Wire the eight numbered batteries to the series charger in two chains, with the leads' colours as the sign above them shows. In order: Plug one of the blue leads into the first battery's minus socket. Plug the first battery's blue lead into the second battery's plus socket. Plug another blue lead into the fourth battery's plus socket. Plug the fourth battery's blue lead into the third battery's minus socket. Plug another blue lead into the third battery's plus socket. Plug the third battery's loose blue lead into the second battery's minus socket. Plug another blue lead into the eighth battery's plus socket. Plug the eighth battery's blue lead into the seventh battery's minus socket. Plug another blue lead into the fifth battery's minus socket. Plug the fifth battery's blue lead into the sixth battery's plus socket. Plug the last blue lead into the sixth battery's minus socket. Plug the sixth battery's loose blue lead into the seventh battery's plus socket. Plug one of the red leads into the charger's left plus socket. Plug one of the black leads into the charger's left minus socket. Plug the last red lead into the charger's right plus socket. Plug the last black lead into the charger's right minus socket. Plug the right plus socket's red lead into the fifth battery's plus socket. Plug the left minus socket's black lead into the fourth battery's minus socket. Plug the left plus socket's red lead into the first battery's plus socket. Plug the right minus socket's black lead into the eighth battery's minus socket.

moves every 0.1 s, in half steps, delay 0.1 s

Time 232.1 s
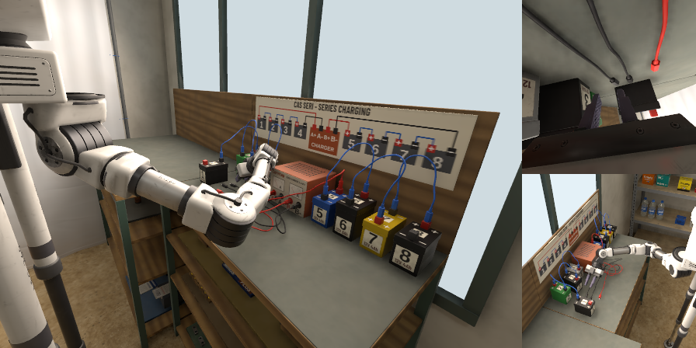C519 R476590486459563565415499447029e481563359

R500500500
hold
R493506506501498502500
R484518515501496502500
R472532525
R465540531500498500500
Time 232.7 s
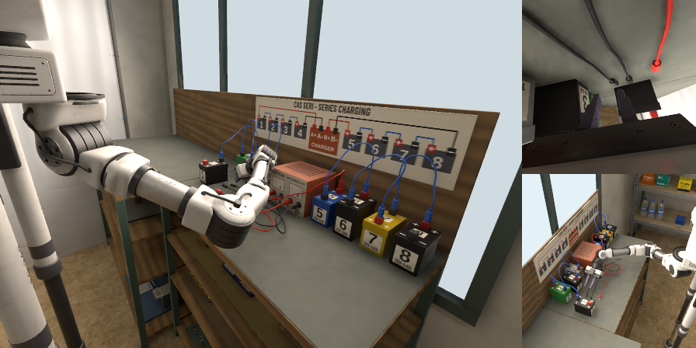C519 R475591487458563565416499446029e481565361

R465536529500498500500
R475526522
R485514513
hold
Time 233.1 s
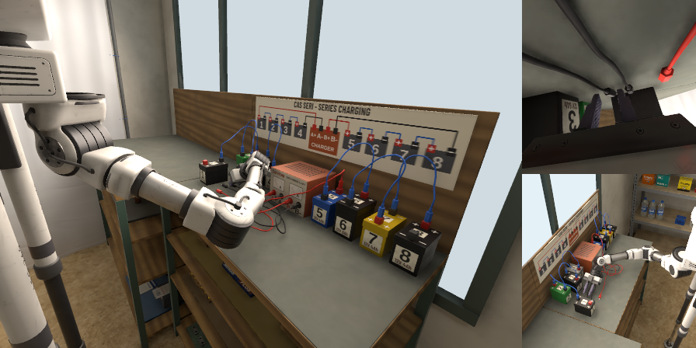C519 R468598493457563564417499445029e480568365

R498502501
hold
R500500500500500500471
hold
R500500500
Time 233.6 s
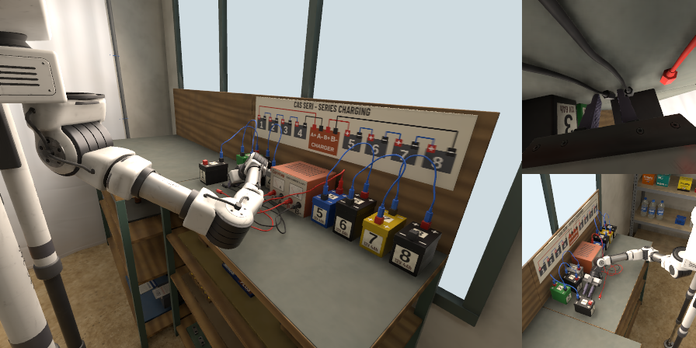C519 R467599493457563565416499445029e480569366

Re504492499
hold
hold
hold
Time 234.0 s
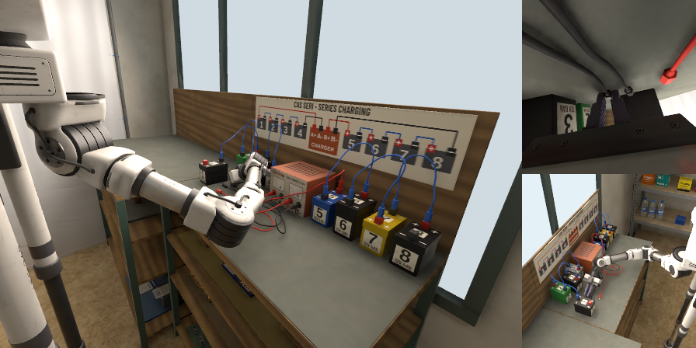C519 R467599493457563565416499445013e480568366

hold
R505488496
R510470491498498501500
R519446480498494499500
R525434472495490497500
